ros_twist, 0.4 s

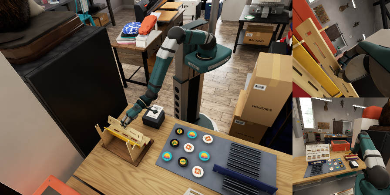R 186 -737 1062, -6 -69 -73, 34 -70 63, 1, tips 15 40 123, 23 57 125, 6 56 124. Base. Camera 831 -872 1845, -67 31 -68, 52 84 -13

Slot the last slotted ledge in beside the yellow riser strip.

twist: {linear: {x: 0.026, y: -0.109, z: -0.007}, angular: {x: -0.21, y: -0.14, z: -0.01}}
gripper: {position: 0.000}
thumb: {thumb_x: -0.001, thumb_y: 0.006, thumb_z: -0.002}
index: {index_x: 0.001, index_y: -0.005, index_z: -0.003}
middle: {middle_x: 0.001, middle_y: -0.003, middle_z: -0.002}
cmd_vel: {linear: {x: 0.000, y: 0.000}, angular: {z: 0.000}}
